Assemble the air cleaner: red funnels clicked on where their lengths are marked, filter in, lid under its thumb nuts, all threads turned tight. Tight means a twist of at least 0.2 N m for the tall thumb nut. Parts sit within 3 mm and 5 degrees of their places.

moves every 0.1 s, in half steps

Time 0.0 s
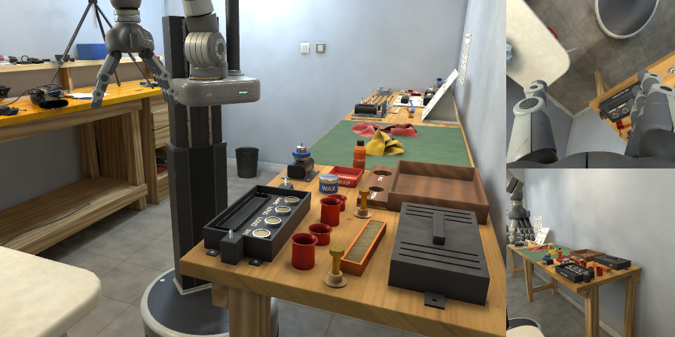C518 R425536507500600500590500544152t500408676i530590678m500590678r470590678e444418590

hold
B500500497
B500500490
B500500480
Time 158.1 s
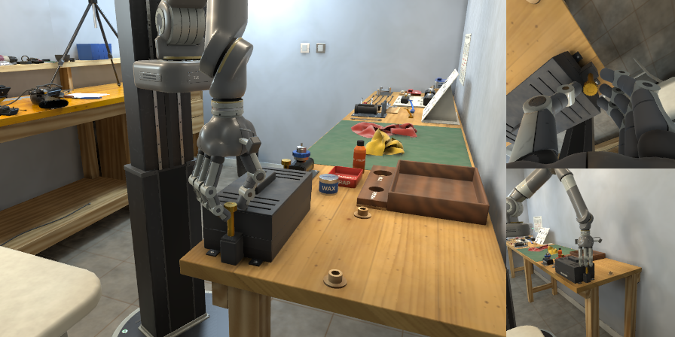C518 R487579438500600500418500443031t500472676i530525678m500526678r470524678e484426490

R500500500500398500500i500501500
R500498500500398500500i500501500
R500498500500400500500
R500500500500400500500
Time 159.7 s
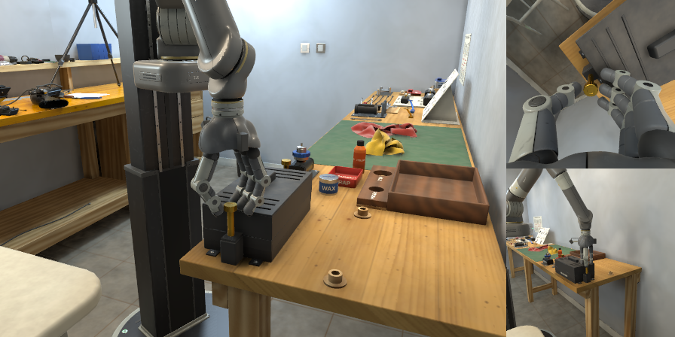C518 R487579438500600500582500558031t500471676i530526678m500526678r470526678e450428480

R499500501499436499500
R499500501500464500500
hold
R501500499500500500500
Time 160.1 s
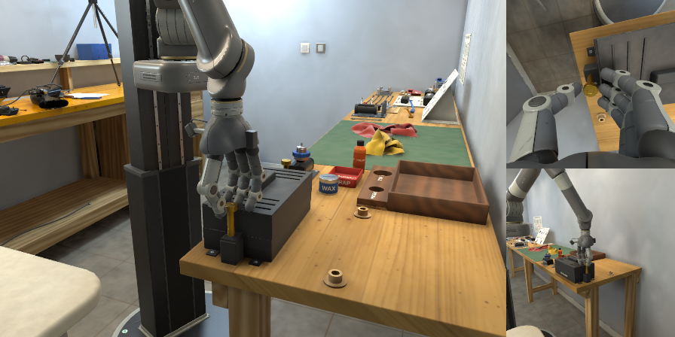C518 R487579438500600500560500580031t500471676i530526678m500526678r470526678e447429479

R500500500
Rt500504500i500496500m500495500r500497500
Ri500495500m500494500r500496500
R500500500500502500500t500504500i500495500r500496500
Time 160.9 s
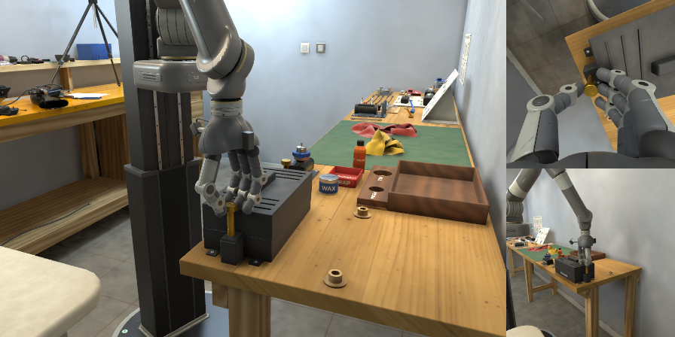C518 R487579438501600500576500565022t500477676i530519677m500522678r470520678e448428479

R501500501500578500500t500527487i500487495m500482494r500487495e521494505
R500498500500594500500t500534482i500483493m500478492r500483493
R501498501500600500500t500530485i500489496r500489496
R504498501500602500500t500526487m500475491
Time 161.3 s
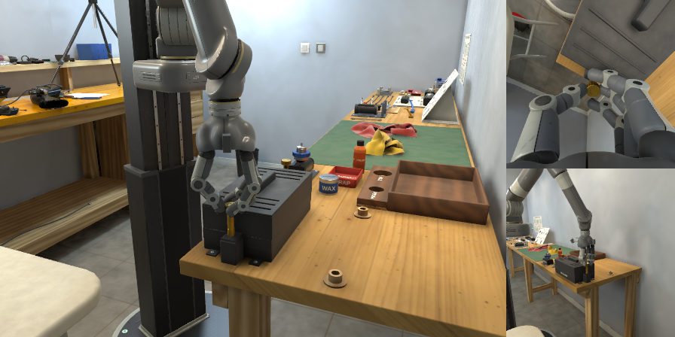C518 R486579438500600500600499499018t500483674i530503671m500525679r470505672e454427481

R507498502500602500500t500521490i500500501m500478493r500500501
R507498499500600500500t500517493i500503502m500479494r500503502
R506498497501600501500t500514495i500504503m500481495r500505503
R506498497501602501500t500511495i500505502m500483495r500505502
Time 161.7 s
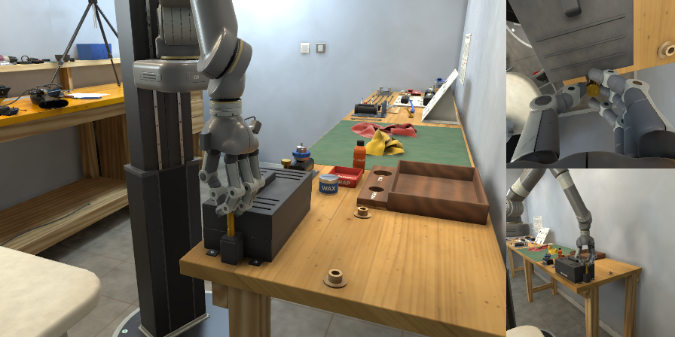C518 R487579438501600500570500429019t500482675i530506674m500524679r470508674e462425483

R504498496500602500500t500509496i500505502m500484496r500505502
R501500496500602500500t500507497i500505502m500486496r500505501
R500500497501602501500t500507497m500487496r500504501
R500500497501602501500i500503501m500486496
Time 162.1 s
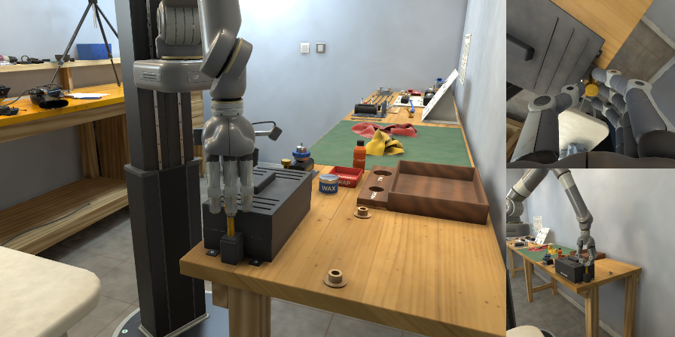C518 R487579438501600500499500400020t500479675i530511676m500522679r470513676e471425486

R499500499500602500500t500510496i500501500r500500501
R499500499500600500500t500513495i500499499m500485495r500499500
R497500500501600501500t500514494i500498499r500498499
R497500500501602501500t500515495m500485495r500498499
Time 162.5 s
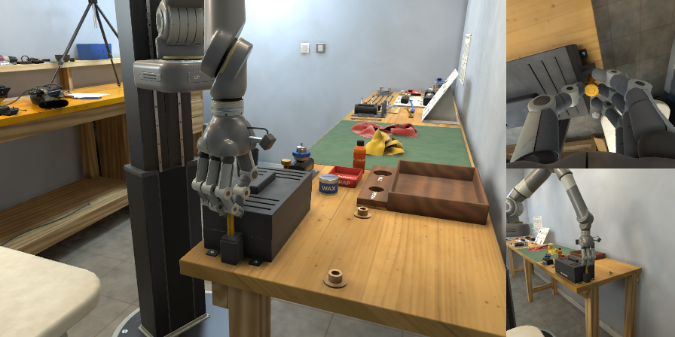C518 R487579438501600500428501430019t500479675i530511675m500522679r470512675e480425489

R497500500500602500500
R496500501500600500500i500499500
R496500501501600501500
R496500501501602501500t500513495
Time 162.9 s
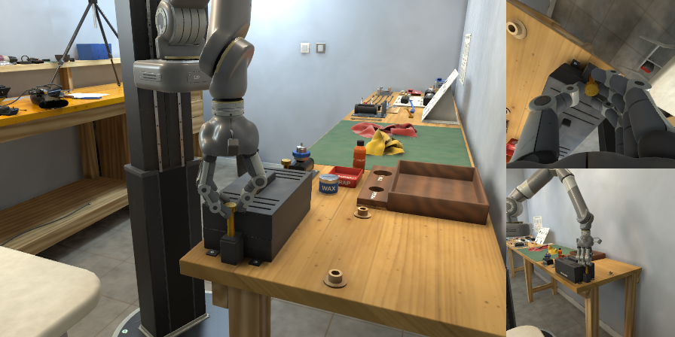C518 R488579438500600500400500502019t500479676i530510675m500522679r470511675e490427492

R496500501500602500500t500511496i500501501m500486496r500501501
R496500504500598500500t500510496i500502501m500488496r500502501e537514515
R496500504501584501500t500509497
R497500503501566501500t500508497i500502501m500489497r500502501
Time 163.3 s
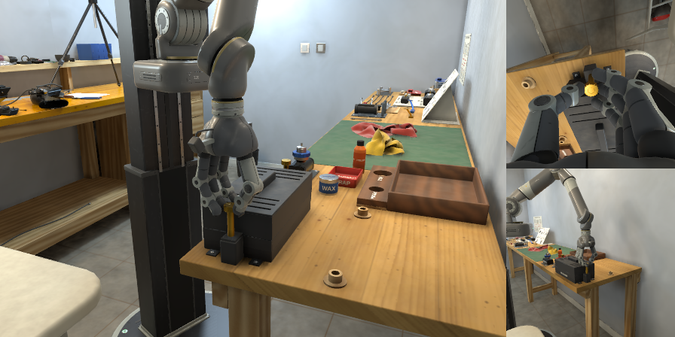C518 R487579437500600500424500565020t500479676i530511676m500522679r470513676e499431496

R497500503500538500500m500488496
hold
Rt500508497i500501500m500489496r500501500
R499500504t500508497m500489497
Rt500506498m500492498
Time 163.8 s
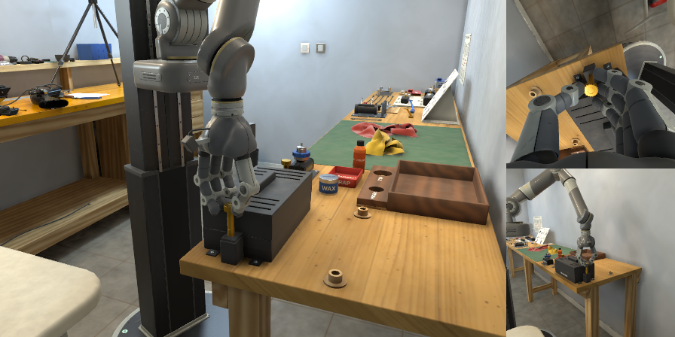C518 R487579437500600500432501573020t500478676i530512676m500521679r470514677e501432497

R499500504500492500500t500502499m500497499
R499500504500484500500t500499500m500501500
R500500503501464501500t500498500i500502500m500502500r500502500
R499500501501442501500t500497500i500504500m500504500r500504500
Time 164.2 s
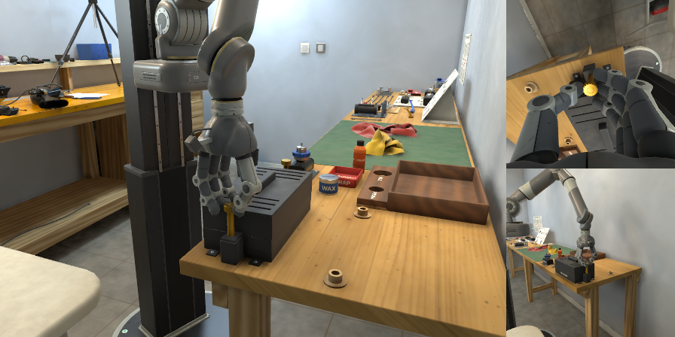C518 R487579438500600500422500563023t500476676i530513676m500522679r470515677e499431496

R499500501500420500500t500497499i500505500m500505499r500505500
R499500501501404499500t500495500i500510501r500508501
R500500500500396500500i500509501m500502499r500507501
R500500500500396500500t500499500i500507501r500506501
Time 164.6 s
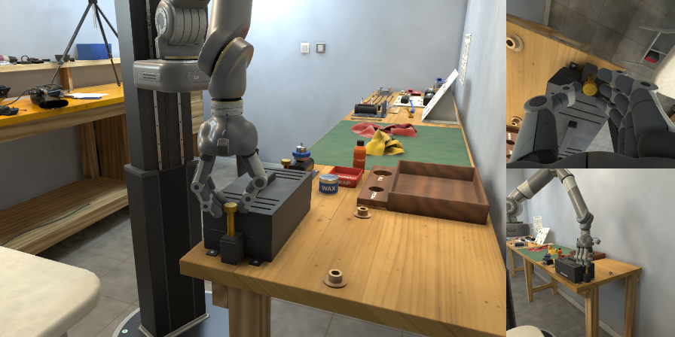C518 R487579438500600500400500498032t500472676i530522677m500527678r470522677e491428493

R501500501500396500500m500499500
R501500501500398500500
R500500500500398500500
R499500499501396499500
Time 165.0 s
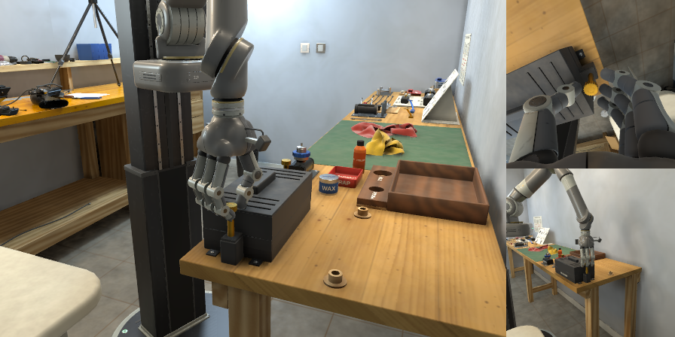C518 R487579438500600500432500426031t500472676i530525678m500526678r470525678e482426490

R499500499501398499500
R500498500500398500500i500501500
R500498500500398500500
R500500500500398500500e451500484
